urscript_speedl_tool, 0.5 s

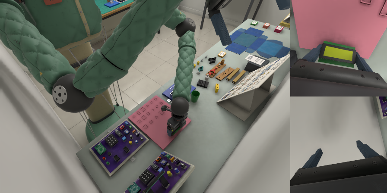R 191 157 306, 28 57 -77, -33 81 48, 110. L 126 828 458, 0 100 0, 75 0 67, 99. Camera 1649, -5 76 65, 100 6 0

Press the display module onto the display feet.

speedl(in_tool([0.000, 0.000, 0.000, 0.00, 0.00, 0.00]), a=5) # right
rq_move(0) # right
speedl(in_tool([0.004, -0.014, -0.049, 0.00, 0.00, 0.00]), a=5) # left
rq_move(50) # left
